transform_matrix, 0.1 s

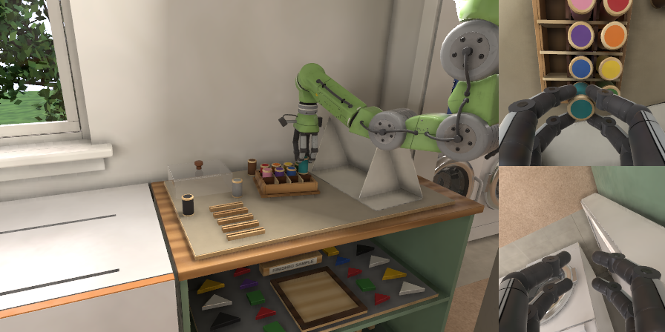R 709 -53 81, 22 20 -96, -27 95 14, 24, tips 18 -20 147, 18 20 147, -18 20 147, -18 -20 147. L 351 564 116, 1 2 -100, 90 43 1, 9, tips 19 11 147, 18 -14 146, -18 -15 146, -18 14 146. Base. Camera -746 435 494, 90 26 -35, 28 -96 1
right matrix: -0.939 -0.266 0.218 0.709 -0.225 0.954 0.197 -0.053 -0.260 0.137 -0.956 0.081; gripper: 0.024; thumb: 0.018 -0.020 0.147; index: 0.018 0.020 0.147; middle: -0.018 0.020 0.147; ring: -0.018 -0.020 0.147
left matrix: -0.430 0.903 0.008 0.351 0.903 0.430 0.018 0.564 0.013 0.015 -1.000 0.116; gripper: 0.009; thumb: 0.019 0.011 0.147; index: 0.018 -0.014 0.146; middle: -0.018 -0.015 0.146; ring: -0.018 0.014 0.146
base: 0.000 0.000 0.000

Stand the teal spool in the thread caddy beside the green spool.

right matrix: -0.939 -0.266 0.219 0.709 -0.225 0.954 0.197 -0.053 -0.261 0.136 -0.956 0.081; gripper: 0.023; thumb: 0.018 -0.020 0.146
left matrix: -0.430 0.903 0.009 0.351 0.903 0.430 0.019 0.563 0.013 0.016 -1.000 0.094; gripper: 0.000; thumb: 0.019 0.009 0.146; index: 0.018 -0.012 0.145; middle: -0.018 -0.011 0.145; ring: -0.018 0.012 0.145
